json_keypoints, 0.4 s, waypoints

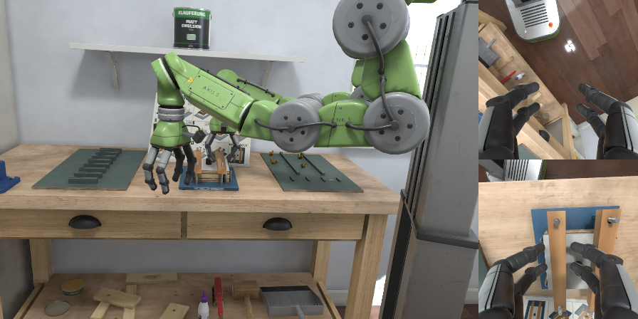R 501 -302 976, 1 -1 -100, 93 36 1, 38, tips 18 -28 146, 18 27 146, -18 27 146, -18 -26 146. L 482 126 1024, 0 -1 -100, 25 97 -1, 60, tips 18 38 147, 18 -38 147, -18 -38 146, -18 38 146. Base. Camera 107 893 1323, 26 -93 -27, -96 -28 6
{"right": {"points": [499.4, -301.4, 1096.3, 473.4, -313.0, 976.2, 527.7, -291.9, 976.5], "thumb": [18.3, -27.6, 145.8], "index": [18.4, 26.7, 146.2], "middle": [-18.4, 27.1, 146.4], "ring": [-18.4, -26.5, 146.2]}, "left": {"points": [482.1, 127.3, 1143.6, 492.2, 165.0, 1023.4, 472.4, 88.0, 1023.9], "thumb": [18.4, 38.0, 146.7], "index": [18.4, -37.5, 146.6], "middle": [-18.4, -38.0, 146.4], "ring": [-18.4, 37.8, 146.3]}, "base": [0.0, 0.0, 0.000]}

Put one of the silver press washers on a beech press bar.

{"right": {"points": [499.2, -301.4, 1120.9, 471.1, -313.6, 1000.8, 528.9, -291.1, 1001.0], "thumb": [18.3, -28.6, 146.8], "index": [18.4, 29.1, 146.1], "middle": [-18.4, 29.5, 146.3], "ring": [-18.4, -29.1, 146.1]}, "left": {"points": [481.7, 127.6, 1143.7, 492.0, 165.5, 1023.5, 472.1, 88.0, 1023.9], "thumb": [18.4, 38.0, 146.8], "index": [18.4, -37.7, 146.2], "middle": [-18.4, -38.0, 146.0], "ring": [-18.4, 38.0, 146.1]}, "base": [0.0, -0.1, 0.000]}
